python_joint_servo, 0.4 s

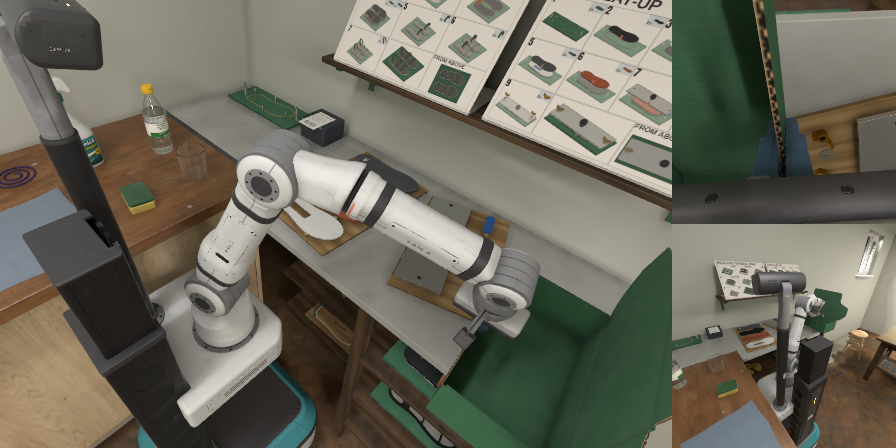R joints 69 18 88 21 69 -79, 330 -486 106, 34 2 -94, -6 100 0, 3. Torso joints 345. Base. Camera -182 -516 711, 57 46 -68, 68 -73 8
arm.servo_j([1.196, 0.320, 1.534, 0.360, 1.200, -1.370])
arm.gripper.move(0.003)
torso.move(0.345)
base.move(0.000, 0.000, 0.000)

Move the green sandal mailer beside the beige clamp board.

arm.servo_j([1.137, 0.443, 1.419, 0.350, 1.147, -1.267])
arm.gripper.move(0.000)
